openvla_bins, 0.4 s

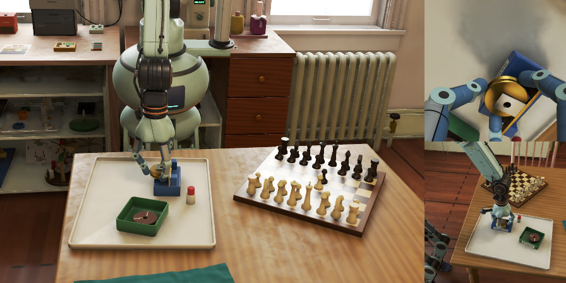R -144 70 1331, -5 90 43, 100 2 6, 52, tips 0 -20 149, 36 20 146, -35 21 146. Base. Camera 702, 4 -90 -43

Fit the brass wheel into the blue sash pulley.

129 128 127 128 128 128 89 128 121 126 122 126 128 134 125 128 128 128 128
